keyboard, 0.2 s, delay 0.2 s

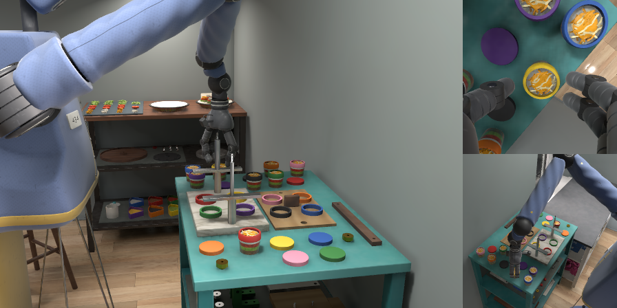R -38 456 1536, 0 100 0, -66 0 75, 64, tips 0 -44 177, 15 42 178, -15 42 178. Base. Camera 530, 0 27 96, 100 0 0

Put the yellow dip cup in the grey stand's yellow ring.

> a1 f6 x12 thumb 0 2 0 index 0 -2 0 middle 0 -2 0
